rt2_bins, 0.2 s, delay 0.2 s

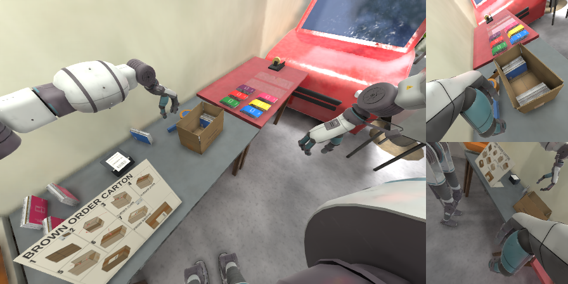R 347 -529 271, -7 -24 -97, 36 90 -25, 37, tips 21 29 153, 29 86 154, 6 86 154. L 771 59 252, -16 16 -97, -72 66 23, 50, tips 21 -23 153, 29 -93 154, 5 -93 154. Base. Head -14 52. Camera 118 -19 770, 60 -15 -78, -25 -97 0

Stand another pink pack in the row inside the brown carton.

0 128 128 128 128 128 128 176 128 128 128 128 128 128 128 128 128 138 161 121 121 121 133 148 128 128 128 128 128 128 128 128 128 128 128 128 128 128
